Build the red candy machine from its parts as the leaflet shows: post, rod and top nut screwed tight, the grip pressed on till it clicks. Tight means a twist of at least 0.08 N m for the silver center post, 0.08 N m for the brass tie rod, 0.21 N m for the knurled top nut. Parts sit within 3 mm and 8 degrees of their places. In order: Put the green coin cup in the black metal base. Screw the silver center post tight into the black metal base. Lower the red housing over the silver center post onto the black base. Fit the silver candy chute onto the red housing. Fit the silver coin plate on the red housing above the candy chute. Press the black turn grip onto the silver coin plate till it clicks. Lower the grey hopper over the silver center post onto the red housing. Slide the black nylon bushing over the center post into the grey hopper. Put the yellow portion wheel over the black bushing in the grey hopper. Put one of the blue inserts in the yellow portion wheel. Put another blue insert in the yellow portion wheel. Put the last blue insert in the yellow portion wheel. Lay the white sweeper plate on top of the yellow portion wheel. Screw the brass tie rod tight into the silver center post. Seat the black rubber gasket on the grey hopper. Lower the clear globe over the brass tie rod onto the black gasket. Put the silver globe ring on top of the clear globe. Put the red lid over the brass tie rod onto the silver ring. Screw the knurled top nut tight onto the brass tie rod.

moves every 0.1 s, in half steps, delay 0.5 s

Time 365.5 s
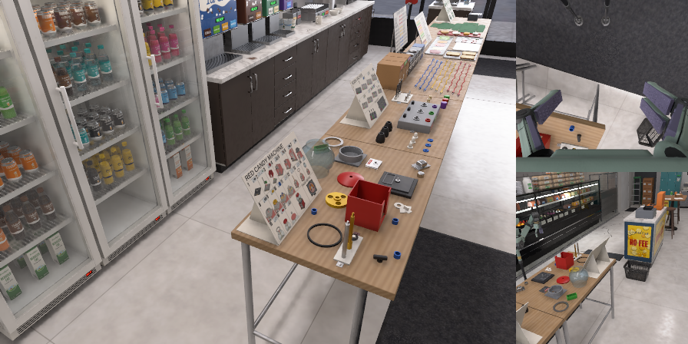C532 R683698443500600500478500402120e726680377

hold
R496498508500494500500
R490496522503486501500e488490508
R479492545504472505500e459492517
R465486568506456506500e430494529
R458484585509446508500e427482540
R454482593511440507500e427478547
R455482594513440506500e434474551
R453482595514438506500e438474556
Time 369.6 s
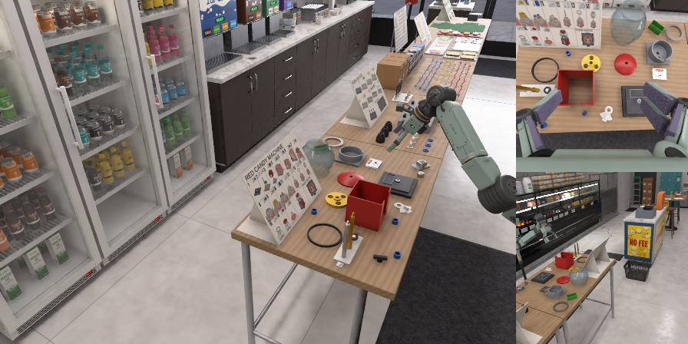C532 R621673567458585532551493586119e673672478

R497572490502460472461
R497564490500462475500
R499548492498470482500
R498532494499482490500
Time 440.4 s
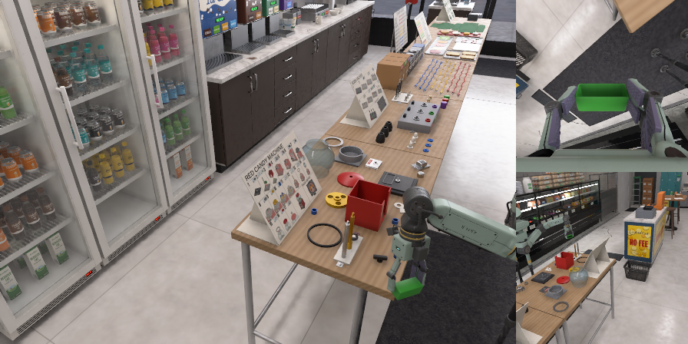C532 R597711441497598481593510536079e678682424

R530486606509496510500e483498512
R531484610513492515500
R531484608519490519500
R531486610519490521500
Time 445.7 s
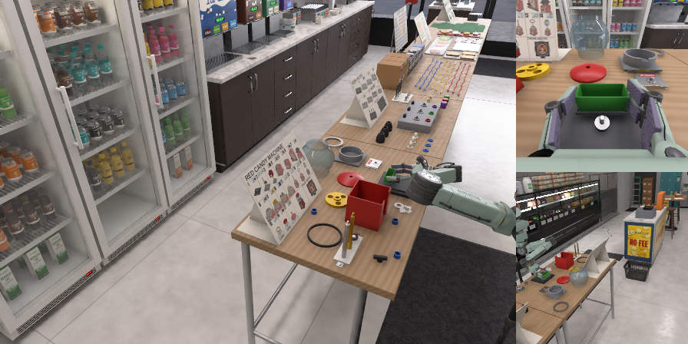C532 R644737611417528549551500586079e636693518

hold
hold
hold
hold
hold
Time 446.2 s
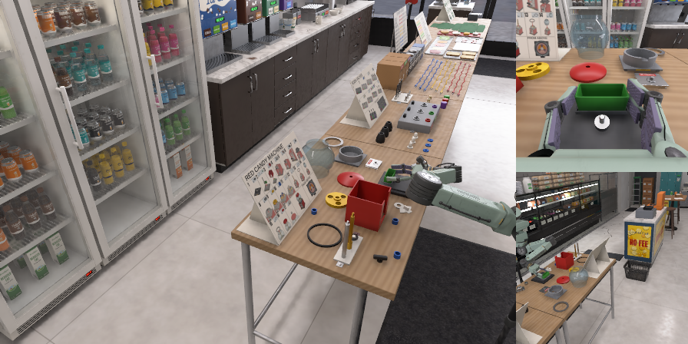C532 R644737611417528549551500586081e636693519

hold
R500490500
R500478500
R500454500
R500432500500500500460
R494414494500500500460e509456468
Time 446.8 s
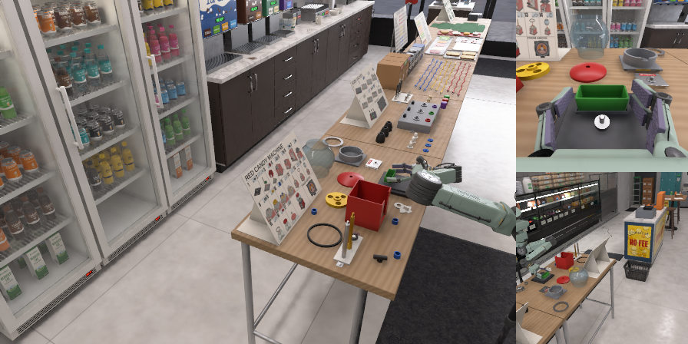C532 R644737611417528549551500586092e636693519

R488412483500500500460e508454453
R472430459500500500460
R456452436500500500460
R443470420501500502468
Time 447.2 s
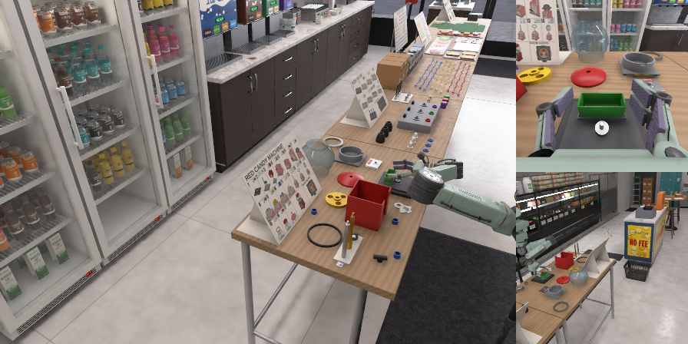C532 R644726611417528549551500586089e636689516

R436480413e492526370
R434482408501498497500e494550365
R435484410502496493500e506550370
R435486410506494481500
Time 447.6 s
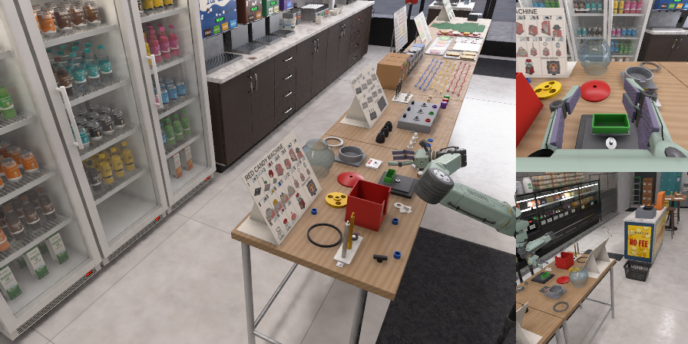C532 R637713601418528549551500586057e637682501

R434486408510490467500e531542381
R434486406514482453500e536530396
R436484407516478446500e534524424
R437486409516474444500
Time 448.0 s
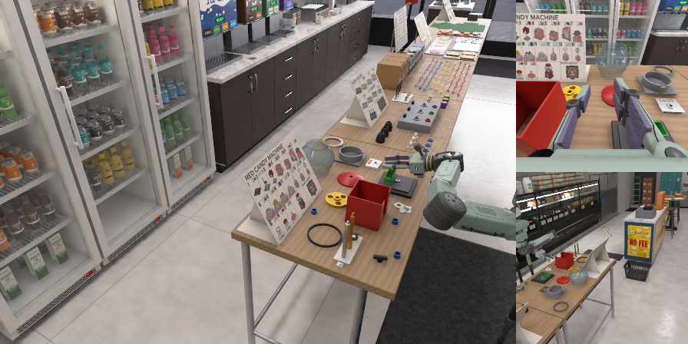C532 R625709584418530549550498586038e637690473

R436486407515470443500
R439486408512468446500
R438486406510466446500
R439486408506462448500
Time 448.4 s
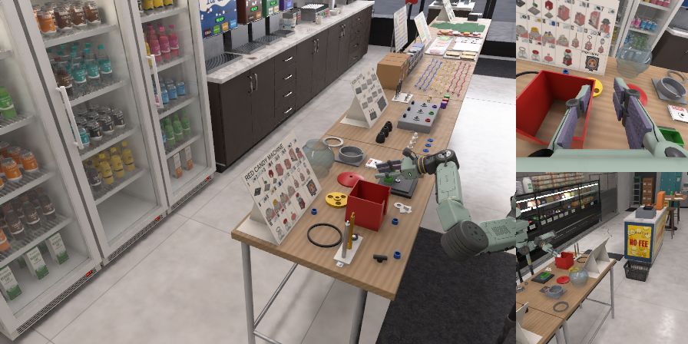C532 R610706562426553543533473590038e644697451

R437486409504460448500
R439484408501458451500
R438486406499454452500e502450520
R436484407496452455500
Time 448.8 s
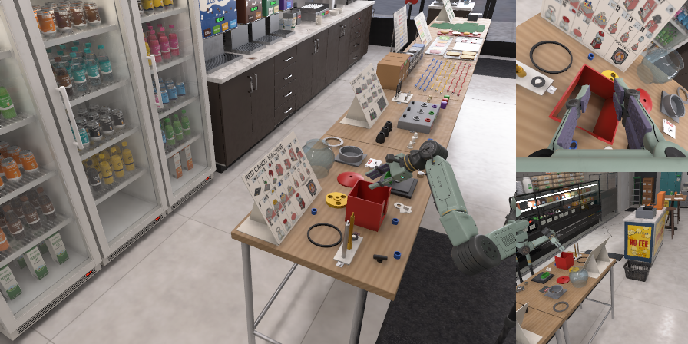C532 R599703545441573535502458591038e647700444

R436484405492450456500
R436484407489450459500
R439486408485450461500
R448496422483458468500e482454581
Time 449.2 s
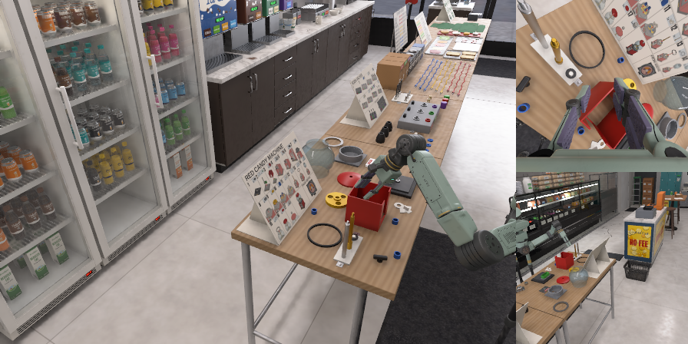C532 R586700526463590523461463584038e648693447

R459506440486466475500e490456573
R474510460489478487500e496472546
R488510481492490496500
R494510496
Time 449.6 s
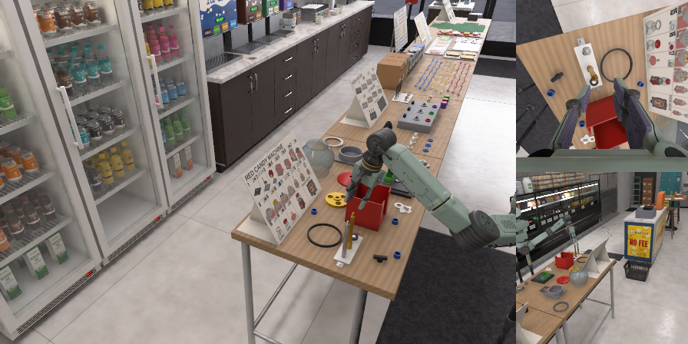C532 R573697506489599508425486565038e645683459

hold
hold
hold
hold
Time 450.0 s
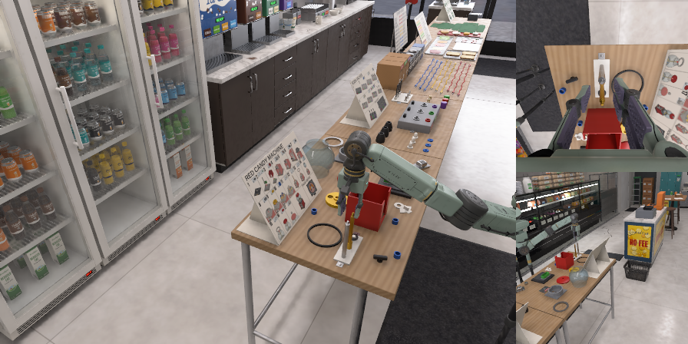C532 R567699497501600501414500552038e643678469

R500512500
R500528500500498500500
R502554499
R503572501
R500572500501500502500
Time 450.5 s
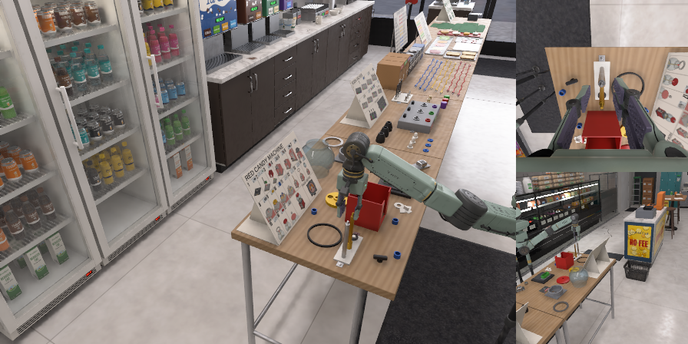C532 R567699497500600500414500552038e643678469

R500564500
R500542500
R500524500
R500510500
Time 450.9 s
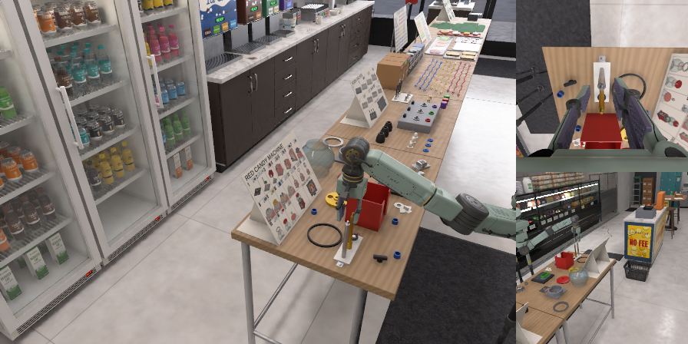C532 R567707497500600500414500551038e643682462

hold
hold
R500498500500500500468
hold
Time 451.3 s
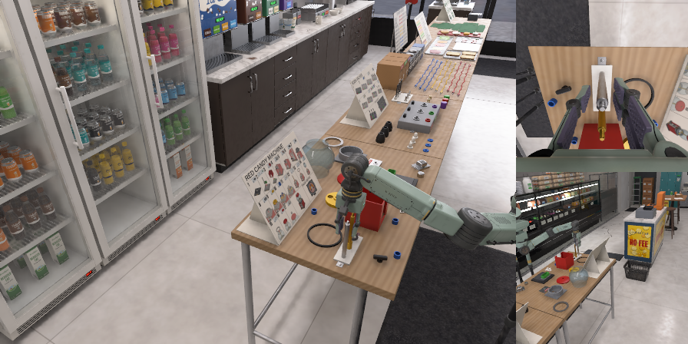C532 R567718497499600500414499551038e644687457

hold
hold
hold
hold
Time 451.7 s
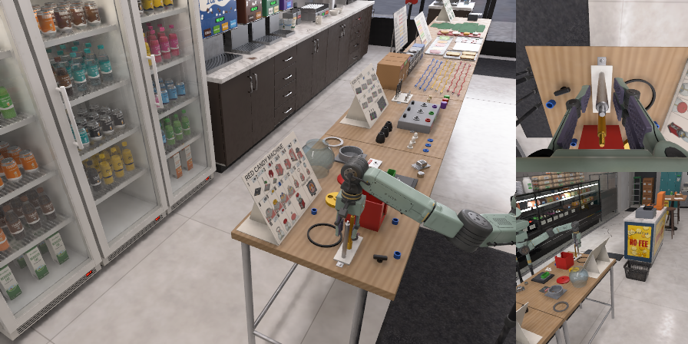C532 R567719497499600500414499551035e644688457

hold
hold
hold
hold
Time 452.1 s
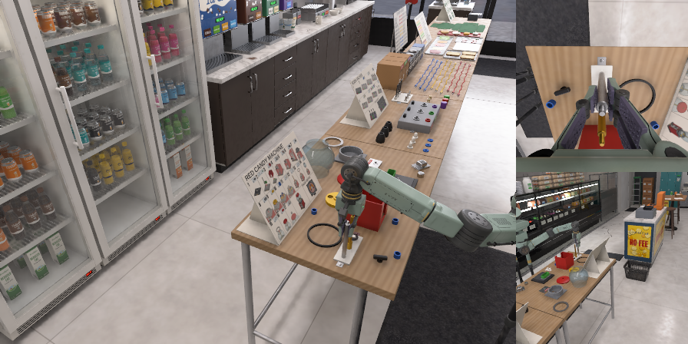C532 R567719497499600500414499551014e644688457

R500490500
R502480499
R510464493
R522456484
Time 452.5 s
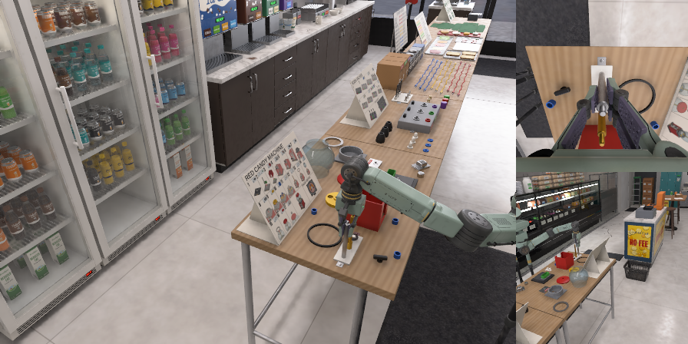C532 R567719497499600500414499551014e644688457

R548464478
R570478482499500498500
R583488505
R589492534
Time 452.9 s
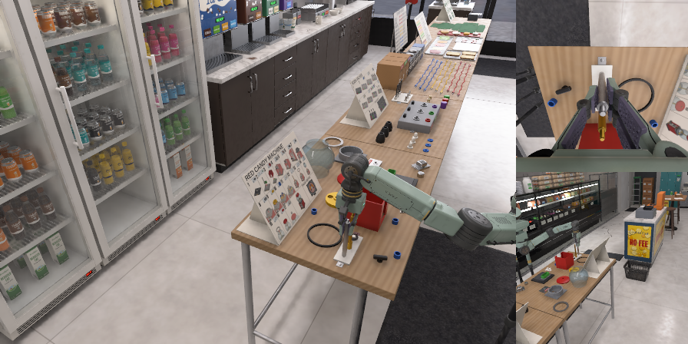C532 R569714496499600500414499551014e644686458

R591492559
R588492570
R588490577
R588490577
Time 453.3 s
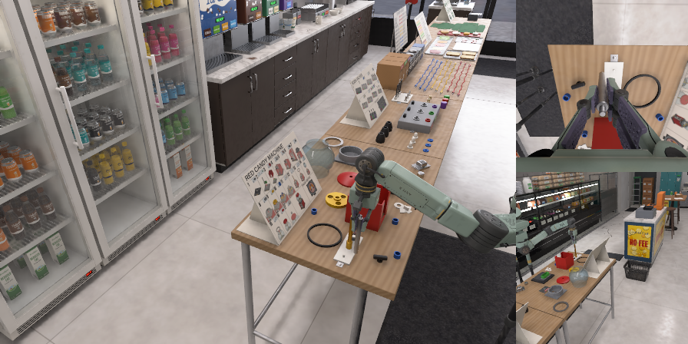C532 R583709495499600500414499551014e652682448

R588490579
R588492577e499484515
R590492578e496482520
R588490579e496478527
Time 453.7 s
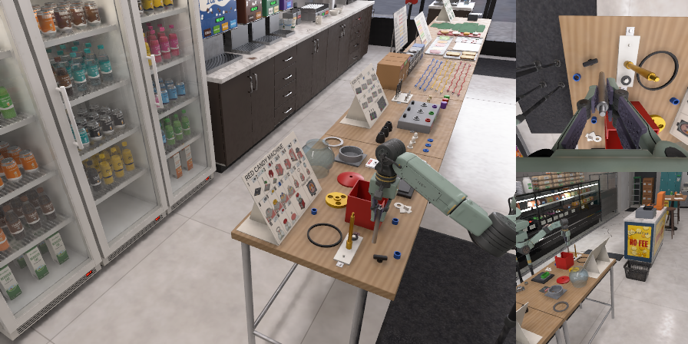C532 R599708507499600499414500551014e656679444

R588490579e496472533
R588490579e495470537
R590490578e483482545
R588490577e471496553
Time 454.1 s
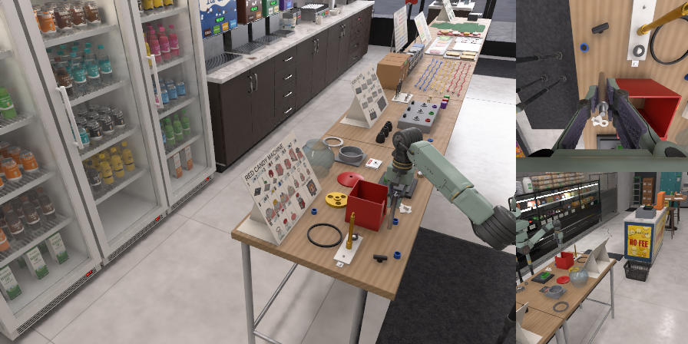C532 R618706523499600499414500551014e656675447

R580492579e476486562
R574494585e483476571
R552496595e469492588
R529496604e467498601
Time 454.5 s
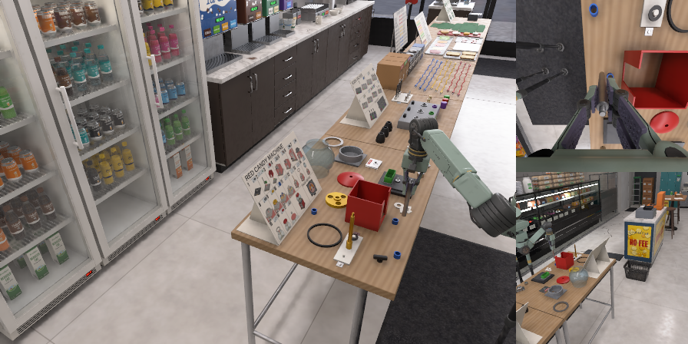C532 R636704539499600499414500551014e655670455

R511500612e465508612
R501500615e470516617
R495502615e484512614
R494502618e499504614
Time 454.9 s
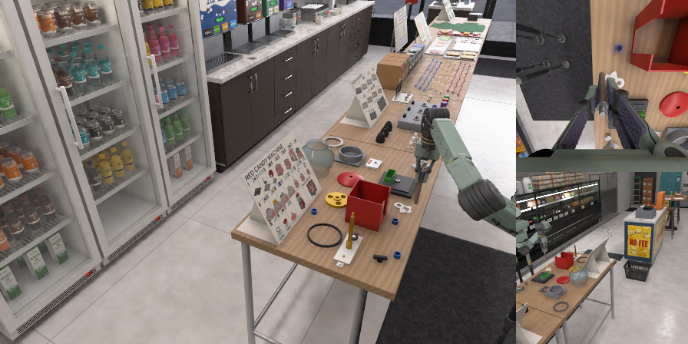C532 R651703557499600499414500551014e650667470

R495502615
R494502611
R493510590
R494516567
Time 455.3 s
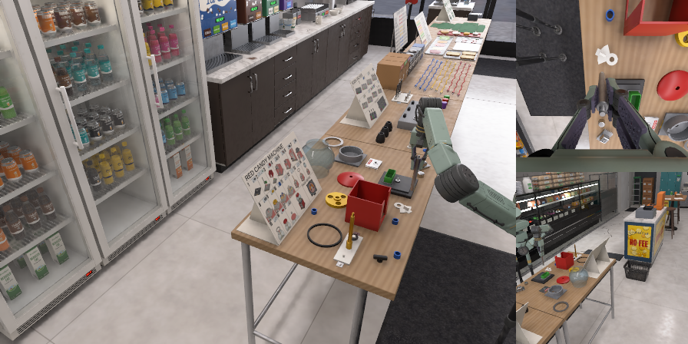C532 R652703581501600499414501551014e644669495

R496518539
R497516516
R499510503
hold
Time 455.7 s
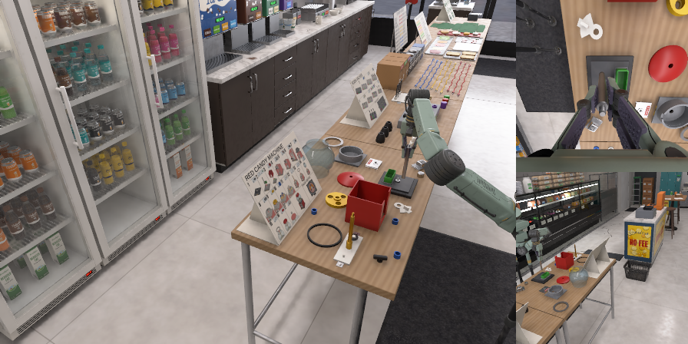C532 R651704603500600499414501551014e646669517

hold
hold
hold
hold
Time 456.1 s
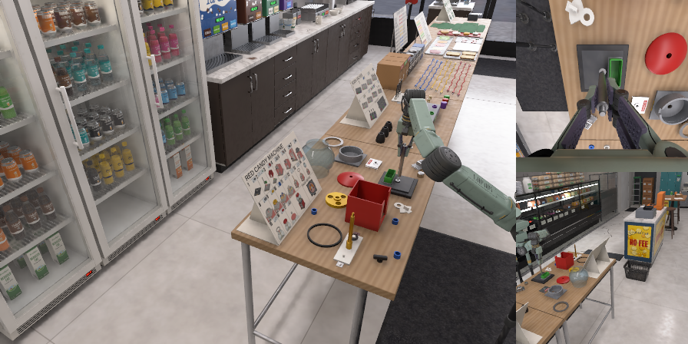C532 R650707608500600500414500551014e647671521

hold
R500504500
R499508498
R499512498503500501500
R499514498
R500512500
R498508501
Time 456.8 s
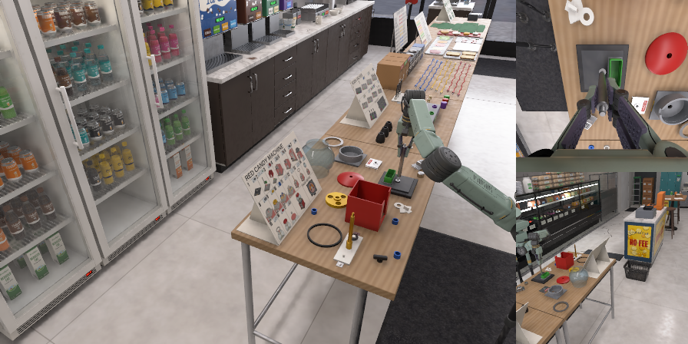C532 R650708608500600500414500551014e647671521

hold
R500500500
hold
hold
